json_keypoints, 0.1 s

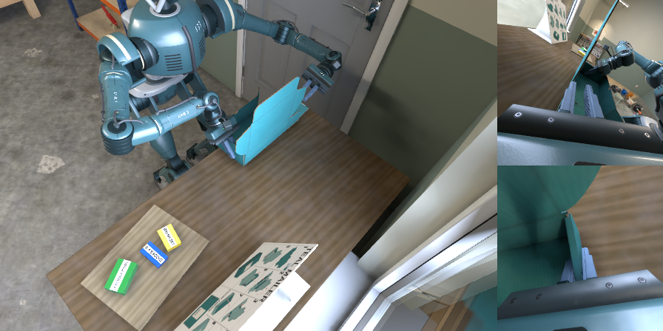R 467 -95 27, 58 2 -81, 3 -100 -1, 9. L 500 226 120, 11 -98 -15, -94 -15 30, 17. Base. Camera 966 -598 986, -37 43 -82, 71 70 5
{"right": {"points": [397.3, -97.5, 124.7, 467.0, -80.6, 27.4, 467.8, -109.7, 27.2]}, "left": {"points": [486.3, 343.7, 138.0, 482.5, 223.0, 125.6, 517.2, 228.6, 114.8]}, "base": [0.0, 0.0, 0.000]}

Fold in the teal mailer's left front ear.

{"right": {"points": [396.9, -98.1, 119.2, 467.6, -85.6, 22.5, 468.0, -106.2, 22.3]}, "left": {"points": [474.0, 345.4, 146.6, 475.9, 225.7, 127.8, 505.8, 233.1, 114.1]}}
